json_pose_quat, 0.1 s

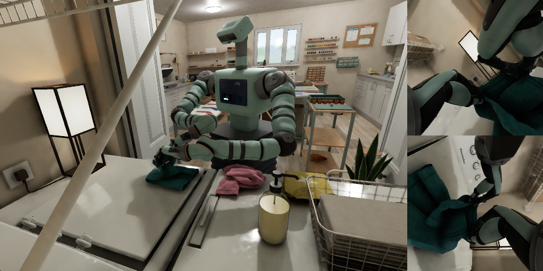R 486 6 105, 28 -57 -77, 95 8 29, 0, tips 11 30 105, 17 41 105, 2 43 107. L 567 47 105, 29 -56 -78, -55 57 -61, 0, tips 12 -33 106, 19 -44 106, 5 -44 106. Base. Camera 886 690 470, -61 -71 -35, -75 66 -6
{"right": {"position": [0.486, 0.006, 0.105], "rotation": [0.320, 0.668, 0.663, -0.106], "gripper": 0.000, "thumb": [0.011, 0.030, 0.105], "index": [0.017, 0.041, 0.105], "middle": [0.002, 0.043, 0.107]}, "left": {"position": [0.567, 0.047, 0.105], "rotation": [0.041, -0.325, 0.885, -0.330], "gripper": 0.000, "thumb": [0.012, -0.033, 0.106], "index": [0.019, -0.044, 0.106], "middle": [0.005, -0.044, 0.106]}, "base": [0.000, 0.000, 0.000]}

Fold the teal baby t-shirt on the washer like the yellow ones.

{"right": {"position": [0.480, 0.019, 0.099], "rotation": [0.343, 0.662, 0.657, -0.113], "thumb": [0.016, 0.057, 0.094], "index": [0.016, 0.026, 0.098], "middle": [0.004, 0.032, 0.101]}, "left": {"position": [0.561, 0.059, 0.098], "rotation": [0.044, -0.322, 0.877, -0.354], "thumb": [0.015, -0.059, 0.094], "index": [0.016, -0.025, 0.097], "middle": [0.004, -0.036, 0.102]}}
